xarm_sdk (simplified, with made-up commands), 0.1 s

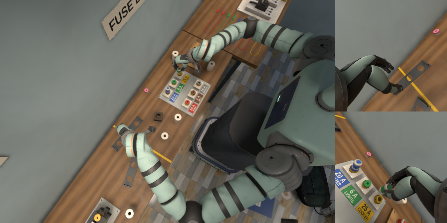R 541 -42 121, -1 -1 -100, 99 16 -1, 14, tips 13 27 104, 18 54 105, 3 53 105. L 570 375 149, 0 0 -100, -99 10 0, 45, tips 12 -11 104, 18 -69 105, 3 -68 105. Base. Camera 370 397 860, 14 -27 -95, -86 -51 2
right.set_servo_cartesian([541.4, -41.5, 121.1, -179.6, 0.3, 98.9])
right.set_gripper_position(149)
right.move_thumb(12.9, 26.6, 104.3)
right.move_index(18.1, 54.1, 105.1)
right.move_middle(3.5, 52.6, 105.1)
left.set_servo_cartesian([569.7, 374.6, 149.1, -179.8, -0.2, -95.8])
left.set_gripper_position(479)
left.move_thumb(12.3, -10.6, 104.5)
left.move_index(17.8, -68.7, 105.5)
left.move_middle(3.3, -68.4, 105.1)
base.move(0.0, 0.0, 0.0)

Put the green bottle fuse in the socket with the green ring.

right.set_servo_cartesian([544.2, -6.1, 119.5, -179.8, 0.0, 99.0])
right.set_gripper_position(0)
right.move_thumb(14.0, 41.0, 99.8)
right.move_index(17.3, 44.1, 102.0)
right.move_middle(3.2, 47.7, 103.4)
left.set_servo_cartesian([569.6, 374.6, 149.2, -179.8, -0.2, -95.8])
left.set_gripper_position(485)
left.move_thumb(12.4, -10.3, 104.5)
left.move_index(17.8, -68.9, 105.5)
left.move_middle(3.4, -69.2, 104.9)
base.move(0.0, -0.1, 0.0)
